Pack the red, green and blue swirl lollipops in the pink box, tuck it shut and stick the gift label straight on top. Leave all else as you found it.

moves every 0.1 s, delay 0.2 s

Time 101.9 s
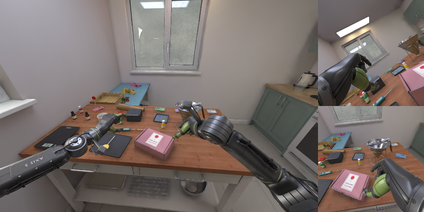C528 R522584346444577531549500587040t515509624i515584625m506543574r490540566l478539559e595591285 L450590370540557572473582450039t515491625i515416626m507456574r490460566l479461559e375578266

hold
hold
hold
hold
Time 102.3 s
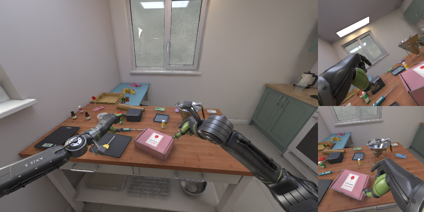C528 R522584347444577531549500587040t515509624i515584625m506543574r490540566l478539559e595591285 L450590370540557572473582450039t515491625i515416626m507456574r490460566l479461559e375578266

done
